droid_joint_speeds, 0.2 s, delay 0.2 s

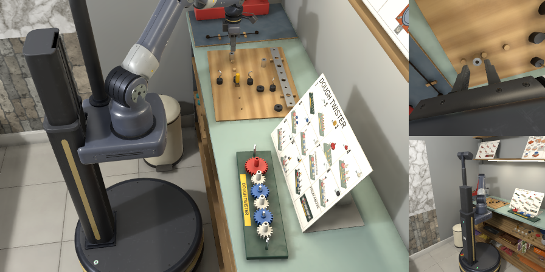R joints -44 58 54 0 69 49, 489 410 81, 0 -1 -100, -10 -100 1, 34. Torso joints 503. Base. Camera 192 -1176 1162, 7 70 -71, 99 -12 -2

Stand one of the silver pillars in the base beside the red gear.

[0.00, 0.01, -0.01, 0.00, 0.01, 0.00, 0.69, 0.000, 0.000, 0.000, 0.00]
